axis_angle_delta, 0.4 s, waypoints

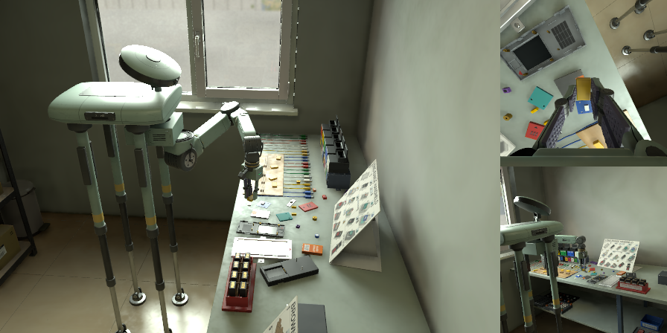R 547 -60 879, 0 1 -100, -84 55 1, 24. Base. Camera 639 -1603 1809, -6 89 -46, 100 6 0

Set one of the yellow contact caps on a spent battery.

position: 0.2 -15.5 1.4; rotation: -0.06 -0.02 1.00 12.5; gripper: 2.1
base: 0.0 0.0 0.0
